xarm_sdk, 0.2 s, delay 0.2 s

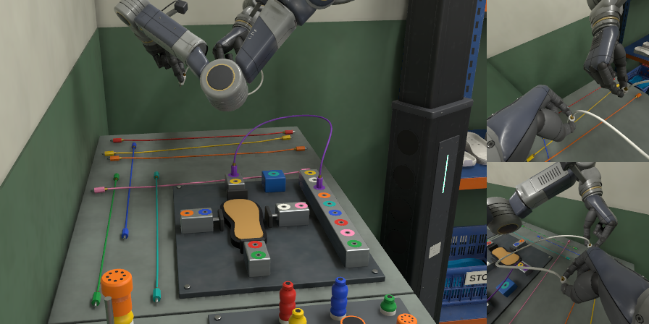R 322 248 236, -52 18 -84, 31 95 1, 1, tips 11 35 124, 17 59 125, 7 45 63, -10 43 56, -22 42 51. L 398 360 237, -22 -29 -93, -76 65 -2, 2, tips 13 -34 124, 16 -58 126, 6 -45 62, -10 -43 56, -22 -42 51. Base. Camera -857 1146 593, 73 -57 -38, -62 -78 0
right.set_servo_cartesian([322.3, 248.1, 235.6, 179.2, -33.3, 162.7])
right.set_gripper_position(12)
right.move_thumb(11.4, 35.4, 124.0)
right.move_index(16.5, 58.5, 125.4)
right.move_middle(6.5, 44.9, 62.9)
right.move_ring(-10.3, 42.7, 55.8)
right.move_little(-21.9, 41.9, 51.1)
left.set_servo_cartesian([398.2, 360.5, 236.8, -178.7, -21.0, -131.0])
left.set_gripper_position(22)
left.move_thumb(12.6, -34.0, 124.3)
left.move_index(15.8, -57.6, 125.7)
left.move_middle(6.4, -45.3, 62.4)
left.move_ring(-10.3, -42.9, 56.1)
left.move_little(-22.1, -41.8, 50.5)
base.move(0.0, 0.0, 0.0)

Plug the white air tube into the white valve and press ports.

right.set_servo_cartesian([282.4, 233.9, 233.9, 179.6, -42.2, 176.5])
right.set_gripper_position(0)
right.move_thumb(13.7, 45.3, 120.9)
right.move_index(17.7, 49.5, 122.3)
right.move_middle(6.5, 44.9, 62.8)
right.move_ring(-10.4, 42.9, 55.3)
right.move_little(-21.5, 41.9, 51.2)
left.set_servo_cartesian([360.1, 356.9, 235.1, -179.6, -30.0, -132.5])
left.set_gripper_position(4)
left.move_thumb(14.1, -44.2, 121.2)
left.move_index(16.9, -48.3, 122.5)
left.move_middle(6.3, -45.3, 62.3)
left.move_ring(-10.5, -42.5, 56.1)
left.move_little(-21.8, -41.8, 50.4)
base.move(0.0, -0.1, 0.0)
